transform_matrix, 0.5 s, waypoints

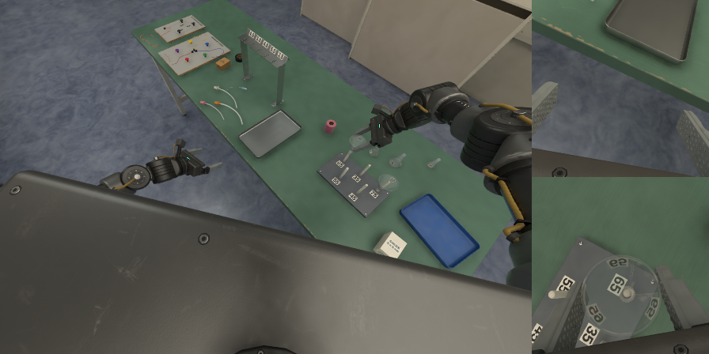R 650 -227 159, -3 54 -84, 100 5 0, 63. L 471 343 103, 71 -37 -59, -42 -91 7, 110. Base. Camera 110 15 800, 43 10 -90, 23 -97 0
right matrix: -0.044 0.999 -0.028 0.650 0.843 0.052 0.536 -0.227 0.537 0.000 -0.844 0.159; gripper: 0.063
left matrix: 0.564 -0.417 0.713 0.471 -0.199 -0.906 -0.373 0.343 0.801 0.068 -0.594 0.103; gripper: 0.110
base: 0.000 0.000 0.000

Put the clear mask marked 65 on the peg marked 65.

right matrix: -0.041 0.999 -0.018 0.651 0.842 0.044 0.538 -0.227 0.539 0.007 -0.843 0.094; gripper: 0.053
